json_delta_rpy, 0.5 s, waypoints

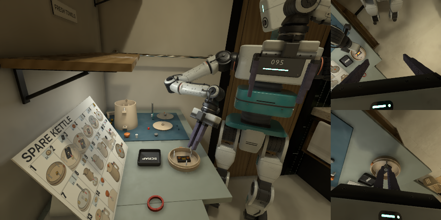R 422 -283 861, 38 -22 -90, 50 87 1, 13. L 439 -37 1137, 0 0 -100, 0 100 0, 128. Base. Camera 1043 -163 1261, -86 -36 -35, -40 91 5

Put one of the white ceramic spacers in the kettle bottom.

{"right": {"position": {"x": 0.2, "y": -0.2, "z": -29.0}, "rotation": {"roll": 0.0, "pitch": 0.1, "yaw": 0.0}, "grip": 0.00}}
